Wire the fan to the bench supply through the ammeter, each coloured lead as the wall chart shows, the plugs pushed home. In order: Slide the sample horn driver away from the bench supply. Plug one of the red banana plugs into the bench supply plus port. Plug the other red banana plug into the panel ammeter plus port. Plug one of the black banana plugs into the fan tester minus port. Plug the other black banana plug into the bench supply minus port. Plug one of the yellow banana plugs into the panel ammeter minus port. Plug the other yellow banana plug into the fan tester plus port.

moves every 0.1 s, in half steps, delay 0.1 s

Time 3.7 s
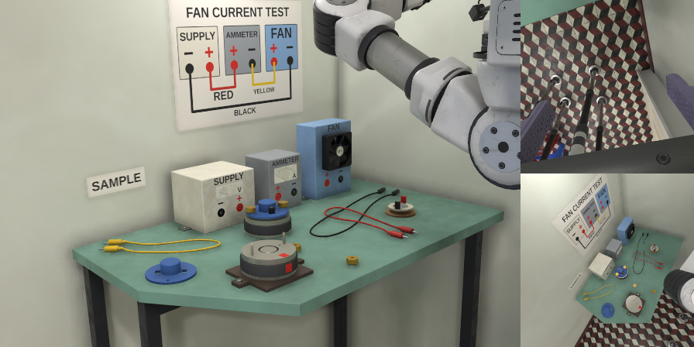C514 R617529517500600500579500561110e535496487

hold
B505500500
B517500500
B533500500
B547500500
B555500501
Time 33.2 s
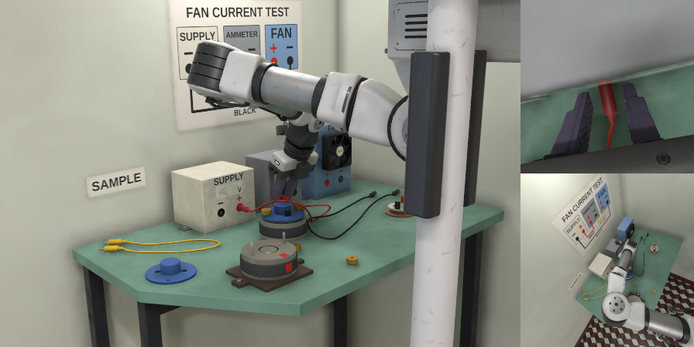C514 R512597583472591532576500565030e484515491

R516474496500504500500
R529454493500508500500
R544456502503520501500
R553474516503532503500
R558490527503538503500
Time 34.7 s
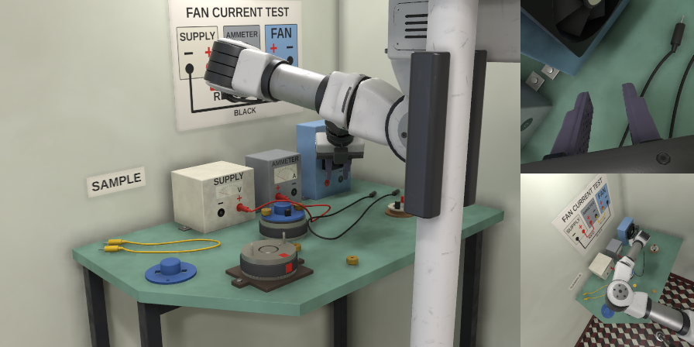C514 R551589598504585552600500491030e491516502

R560506526506538498500
R558508527506538498500
R557514525506536498500
R548522524504532499500
R536528520502526499500
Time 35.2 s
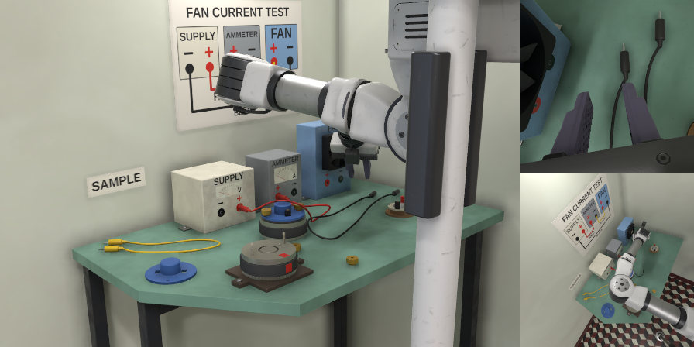C514 R566591605524582551591500458030e495523508

R520518514502514499500
R508508503
R502500499
hold
R501502502
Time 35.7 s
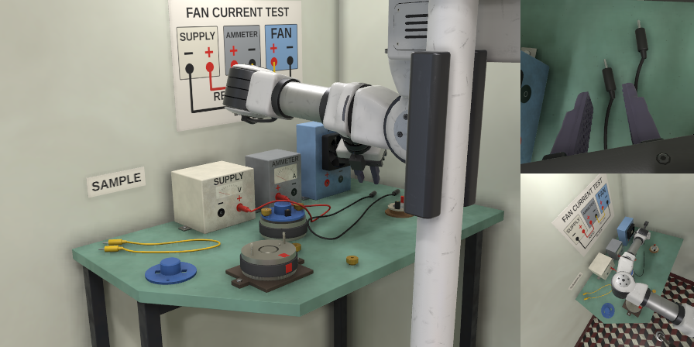C514 R570594607529582550587500450030e497525510

R507518512
R514534520
R515544522
R512542519
R507534512
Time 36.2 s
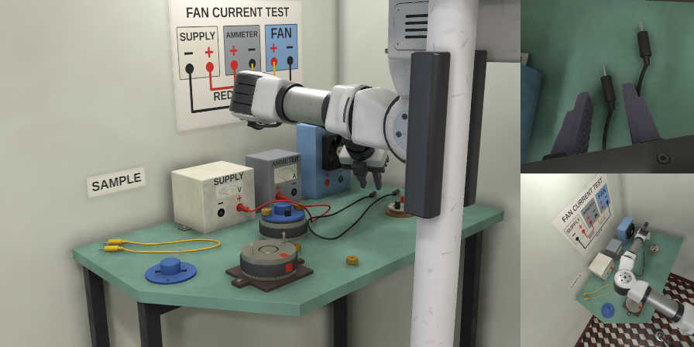C514 R573602611529582550587500450030e501531514

R504524505
R501512502
hold
R500504500501500502469
hold
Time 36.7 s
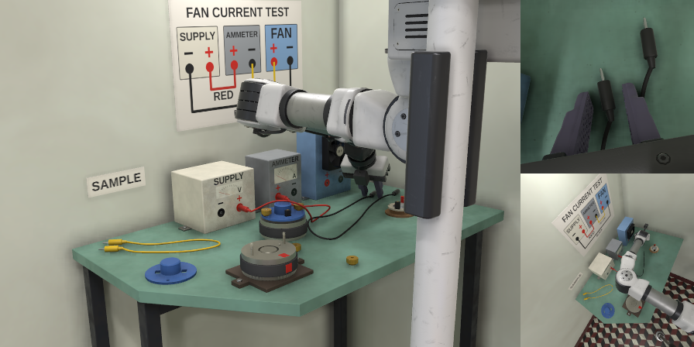C514 R574605612529582550587500450030e502532515

hold
hold
hold
hold
hold
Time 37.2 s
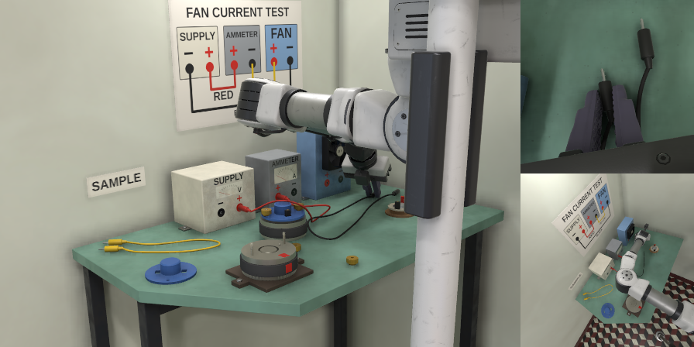C514 R574605612529582550587500450012e502532515

hold
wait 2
R496476501498496501500
R493450503498490501500
R492448501500472500500
R489466500500452500500
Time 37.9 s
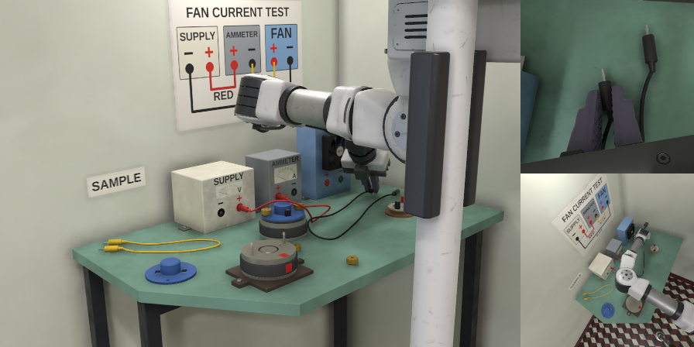C514 R573599612525582551589500455011e502527515

R484480502500440500500
R479482502502438499500
R478484498502438499500
R474484495500438500500
R474488495500438500500
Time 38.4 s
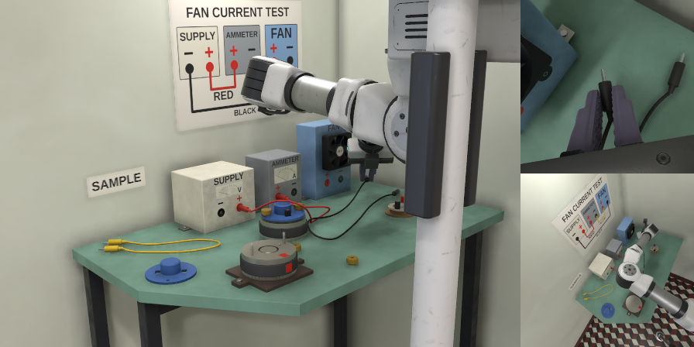C514 R568594612496582558600500507011e507522519

R472492494500436500500
R473498496500436500500
R475506497500440500500
R477522502501456502500
R480532508501474502500
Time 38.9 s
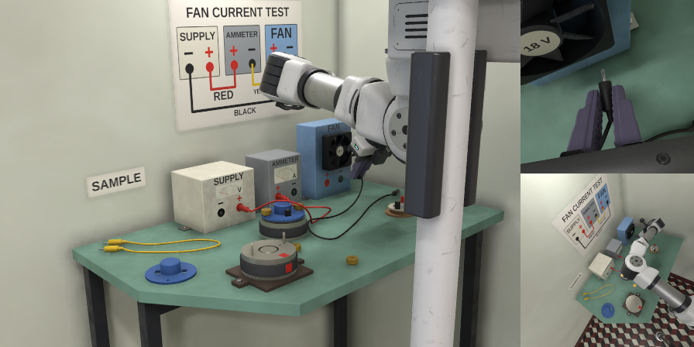C514 R561593611466582547581500559011e516523525

R486522508500488500500
hold
R500500500
hold
R501500502
R508500510
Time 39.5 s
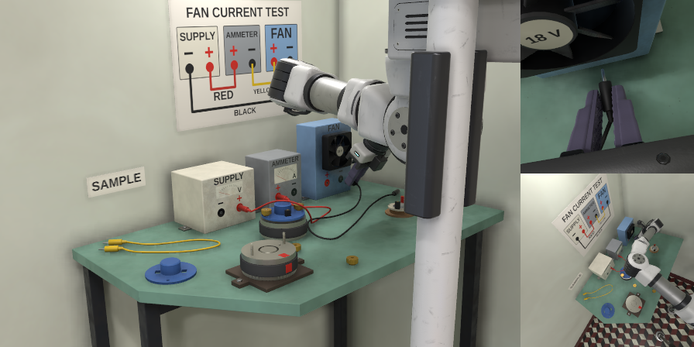C514 R559597612462582544576500565011e518525526

R514500518497500499500
R507500519
R498500516
R490500513
R491500510
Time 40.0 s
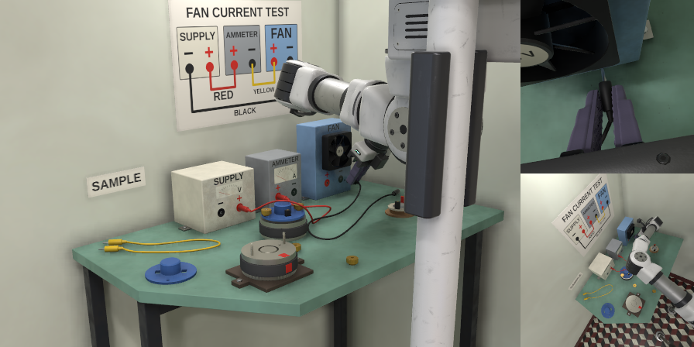C514 R560597616463582543576500565011e521526528

R491500510
R491500510
R489500511
R485502517503500501500
R482502520503500503500
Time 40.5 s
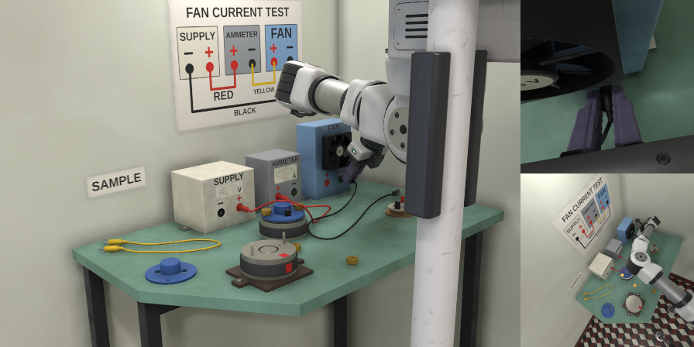C514 R557597618463582543576500565011e521526528

R482502520503500503500e501514502
R484502519e497512499
R488502513e501506502
hold
hold
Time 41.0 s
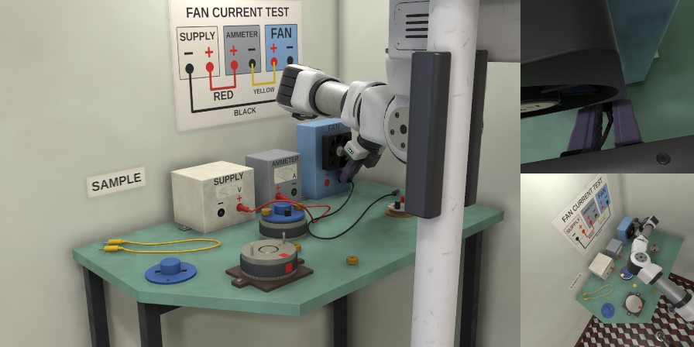C514 R556597620462582543576501566011e521528528

R494502507503500501500
R499500503502500499519
R498500501
R498500501500500500500
R498500501500500500500
hold
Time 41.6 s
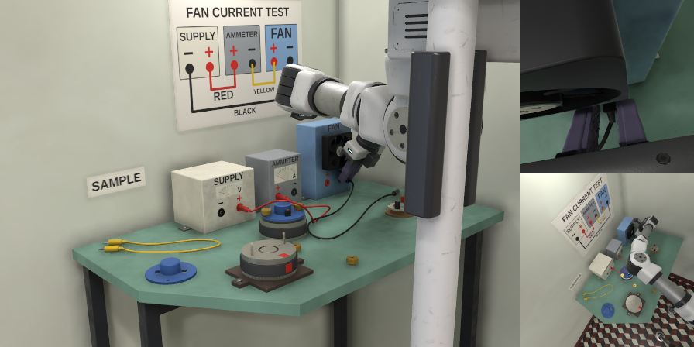C514 R556597620462582543575500566030e521527528

hold
R504496499
R515478488500504500500
R528460478500510500500
R535462480497530497500
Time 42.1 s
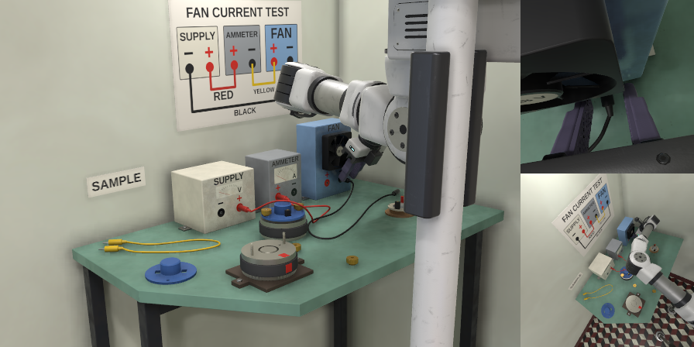C514 R559593618464582544578500563030e520524527

R539478485494550496500
R541494488492562497500
R544498491492564497500
R546500491490564497500
R545500489491562499500
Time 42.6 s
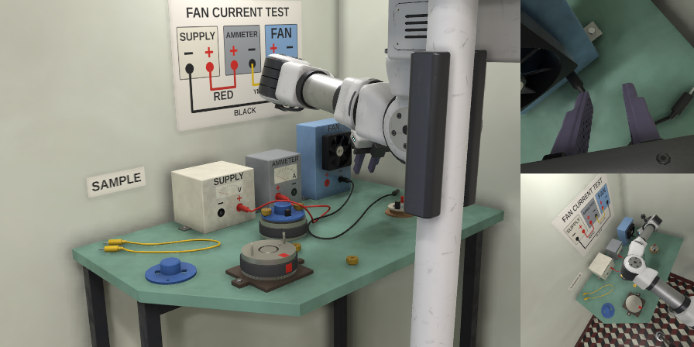C514 R570590615492586550599501515030e512522522

R544502487491562499500
R542504486491564499500
R542508486492564501500e493528498
R542510488493562503500
R536518494494552502500
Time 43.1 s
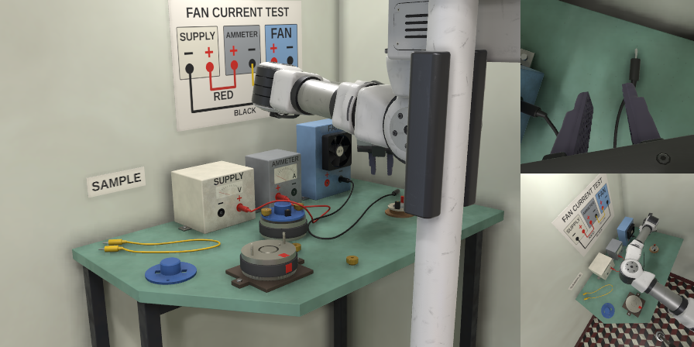C514 R581591611518590540591500459030e510527521

R530524499496540501500
R517520500498524501500
hold
hold
hold
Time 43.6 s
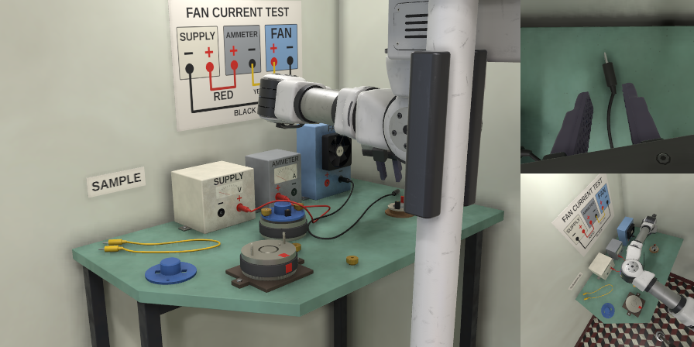C514 R585595611525591534582500442030e511531522

R508518510
R518538519
R523546519
R515542516
R508534510
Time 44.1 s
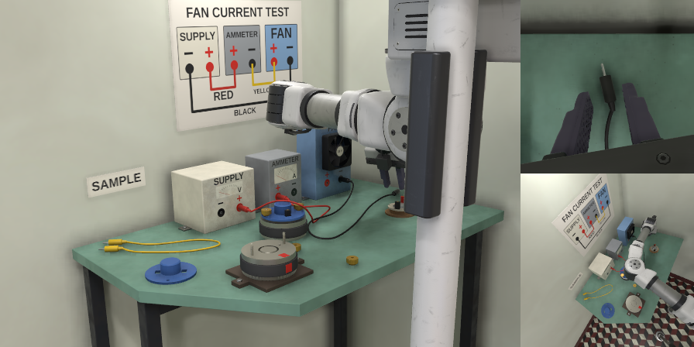C514 R589603614525591534582500442030e517535526

R504526505
hold
R500504500
R500504500500498500470
hold
R500504500501500502500
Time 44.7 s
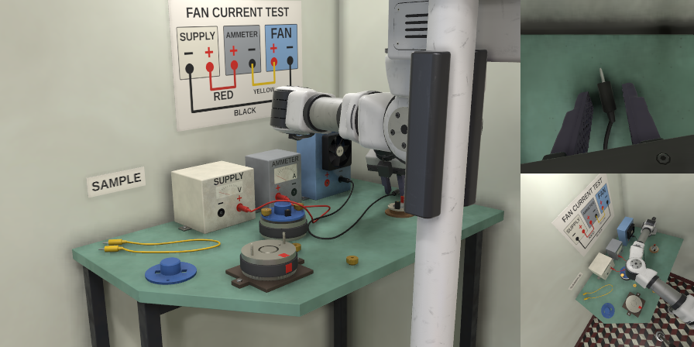C514 R589606615524591535582500443030e518537526

hold
hold
hold
hold
hold
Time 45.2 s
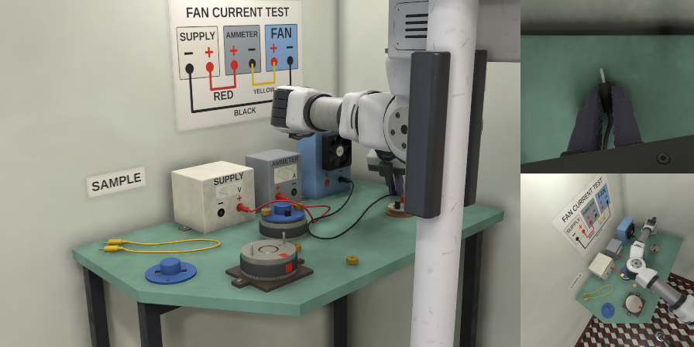C514 R590606615524591535582500443011e518537526

R496470501500496500500
R491434499500492500500
R484404491500486500500
R474396484500478500500
R463394478500474500500
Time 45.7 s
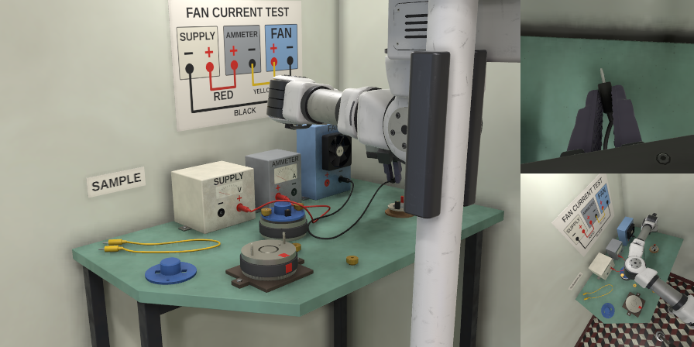C514 R587591614521591537586500449011e514526524

R454398471498474501500
R444406462498474501500
R435416455499474498500
R422434449500474500500
R413452442500474500500
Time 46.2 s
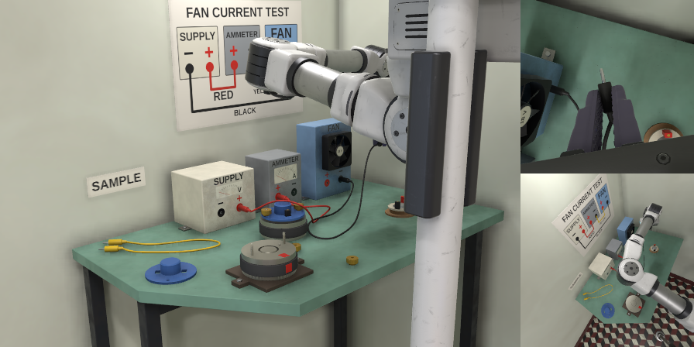C514 R573566604512590541596500471011e502510512

R409472437497474499500
R405486434497474499500
R403496433500474500500
R402500431500474500500
R402500431498474501500
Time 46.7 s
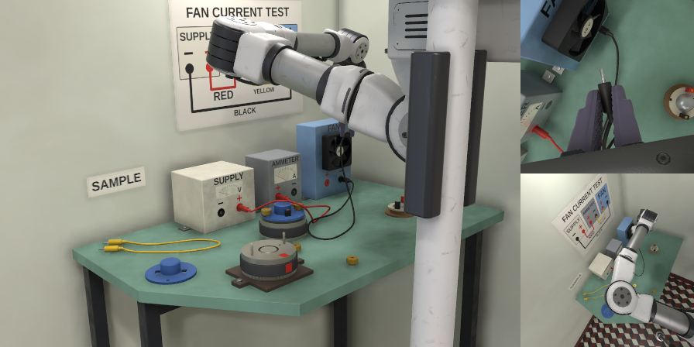C514 R548561588502590543600500495011e487504490

R405500432498474501500
R405500432500474500500
R405500432499474498500e466506408
R403502433499474498500e465530411
R403504433498474501500e470534413
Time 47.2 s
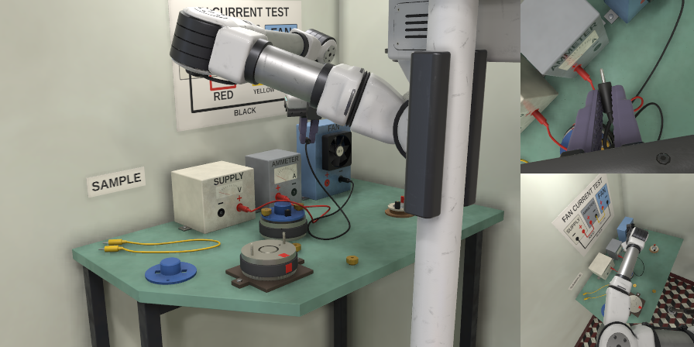C514 R522561570492591542598500519011e477505466

R405510432498474501500
R407518433500474500500
R411538436500474500500
R419558442500474500500
R434578453500474500500
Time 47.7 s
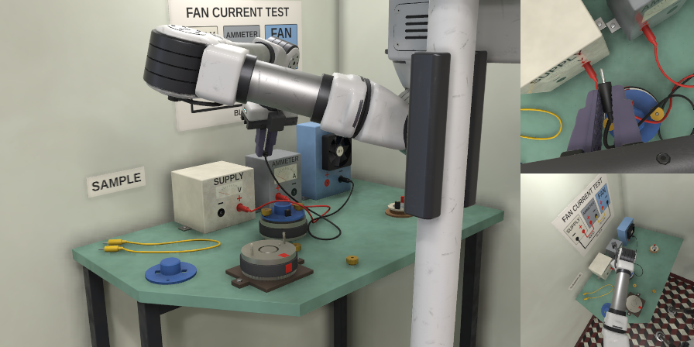C514 R497567553483591539591500542011e473510444

R449592464498474501500
R459598473498474501500
R465596482501476502500
R471580492501480502500
R478560504500484500500
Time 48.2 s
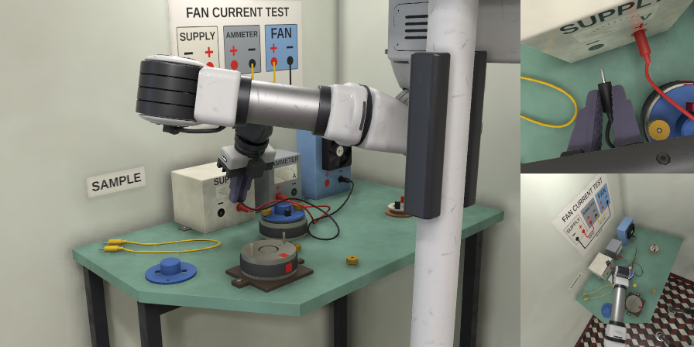C514 R485591545474591533579500561011e471521442

R488532507e496524512
Re498514501
hold
hold
R500500500
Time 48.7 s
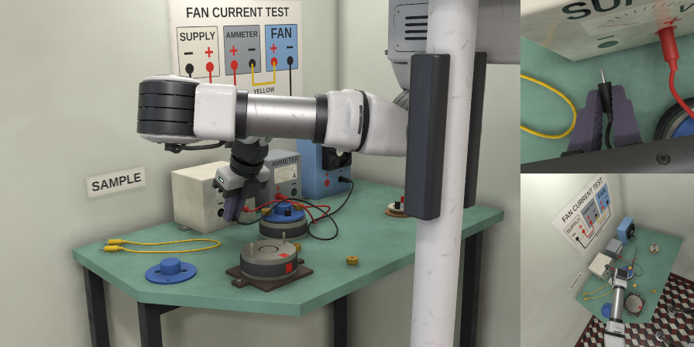C514 R483597546472591532576500565011e471524443

hold
R501502508
R502502523500498500500
R500502528
R495502521
R492500512
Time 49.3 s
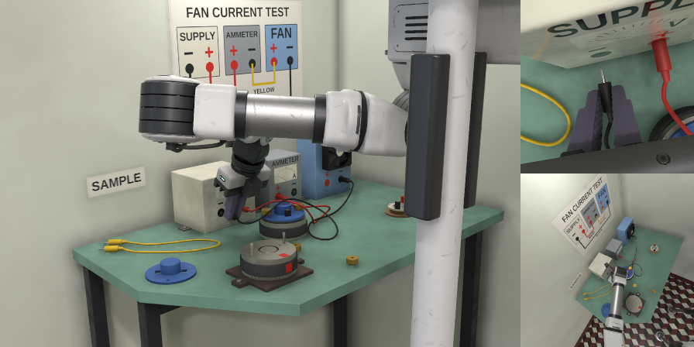C514 R483597550472591532575500566011e471525448

R490500508
R489500511
R488500513
R485500517501500502500
R482500520503500503500
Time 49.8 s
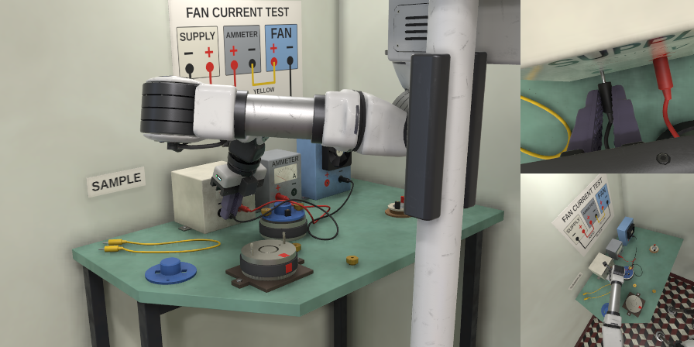C514 R480597553472591531575500566011e471525450

R483500517
hold
hold
R495500504501500502500
R499500503500500500520
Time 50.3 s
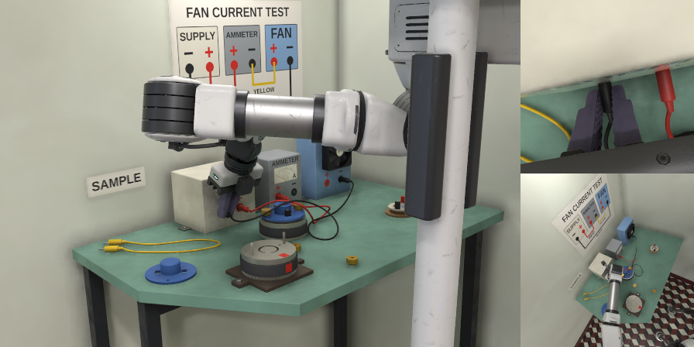C514 R479598555472591531575500566011e471525451

R500500500
hold
hold
hold
hold
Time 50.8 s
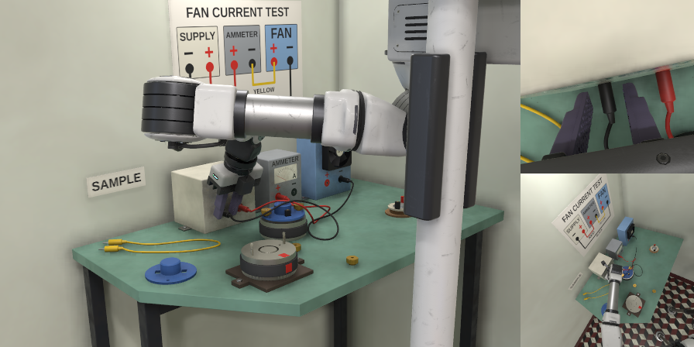C514 R479598555472591531575500566031e471525451

R499496498
R501474487500498500500
R499452470500494500500
R481456452500482500500
R460474441500470500500
R439490444500464500500
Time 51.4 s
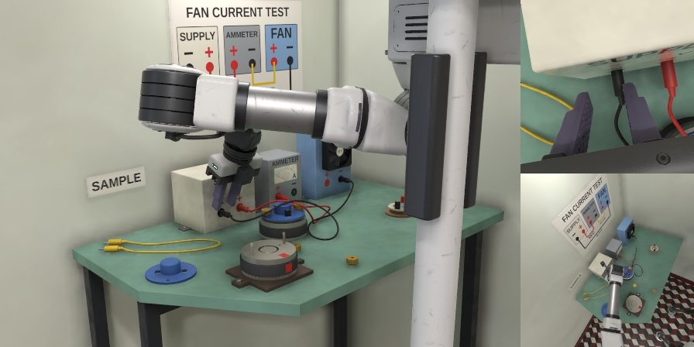C514 R476590547469591529569500573031e472519442

R428496453500462500500e502500467
R423500462500462500500e501504480
R419500468500464500500e500504485
R417500475500464500500e500504494
R417502479498464501500
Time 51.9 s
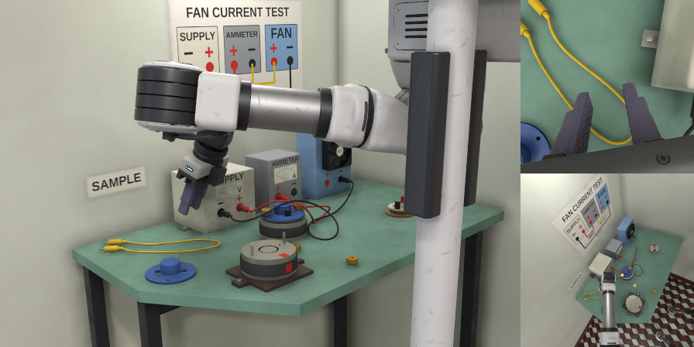C514 R457589536462591518541500591031e472520437

R417504485498464501500
R416506494500464500500
R418510504501462502500
R423514513501464502500
R439522515501472502500
